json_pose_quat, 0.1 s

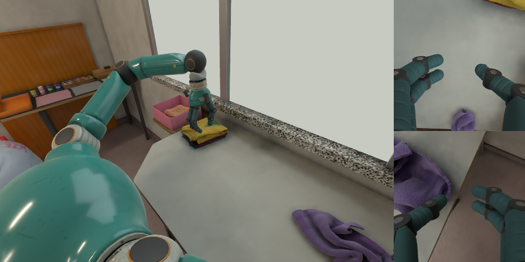R 582 -534 55, 11 29 -95, 44 -87 -21, 32, tips 0 -25 146, 12 24 147, -12 24 147. L 507 90 193, 0 -9 -100, 100 0 0, 42, tips 0 30 145, 12 -29 146, -12 -29 147. Base. Camera 105 -401 598, 50 66 -56, 77 -64 -8
{"right": {"position": [0.582, -0.534, 0.055], "rotation": [0.130, -0.964, -0.216, -0.085], "gripper": 0.032, "thumb": [0.000, -0.025, 0.146], "index": [0.012, 0.024, 0.147], "middle": [-0.012, 0.024, 0.147]}, "left": {"position": [0.507, 0.090, 0.193], "rotation": [0.032, 0.706, 0.706, -0.032], "gripper": 0.042, "thumb": [0.000, 0.030, 0.145], "index": [0.012, -0.029, 0.146], "middle": [-0.012, -0.029, 0.147]}, "base": [0.000, 0.000, 0.000]}

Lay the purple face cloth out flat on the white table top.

{"right": {"position": [0.582, -0.532, 0.052], "index": [0.012, 0.024, 0.146]}, "left": {"middle": [-0.012, -0.029, 0.146]}}
